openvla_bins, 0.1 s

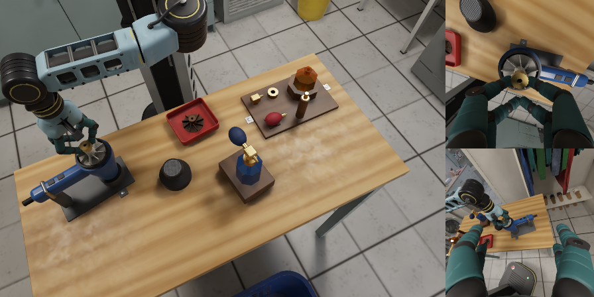R -589 -207 599, 54 81 23, -84 52 15, 112, tips 19 -66 131, 19 66 131, -19 66 131, -19 -66 131. L -339 -19 737, 4 46 89, -68 66 -32, 18, tips 18 17 130, 19 -18 131, -19 -5 127, -19 6 127. Base. Camera 824, -4 -46 -89

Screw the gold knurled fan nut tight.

128 128 128 128 128 128 255 128 128 128 128 128 128 128 128 128 128 128 128 132 127 128 129 148 167 9 128 128 128 128 128 128 128 128 128 128 128 128 128 128 128
